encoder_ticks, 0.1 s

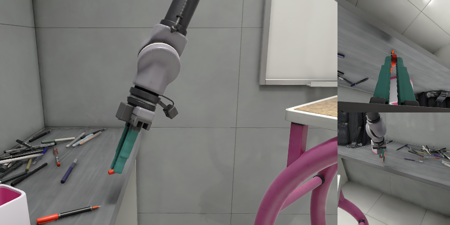R joints -50 52 12 103 -13 4 -12, 536 493 91, 9 40 -91, -98 21 0, 9. Camera 9 790 350, 75 -63 -23, -64 -77 0
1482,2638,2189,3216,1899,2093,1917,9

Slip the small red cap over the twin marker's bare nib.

1480,2655,2186,3207,1900,2084,1918,0
